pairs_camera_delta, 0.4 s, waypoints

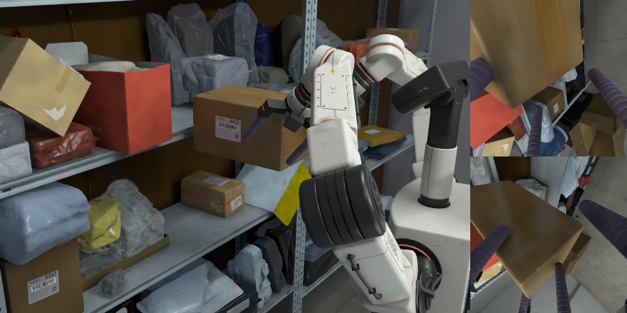R 192 -92 1409, -70 63 34, 66 39 64, 116. L 85 -41 1264, -43 53 73, 62 76 -20, 116. Camera 1493, 0 -95 -32

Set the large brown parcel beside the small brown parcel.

R: position x=+10 y=+82 z=+36 rotation rx=+2.9 ry=+3.3 rz=-6.6 grip=-1 | L: position x=+21 y=+78 z=+53 rotation rx=+0.4 ry=+2.2 rz=+1.2
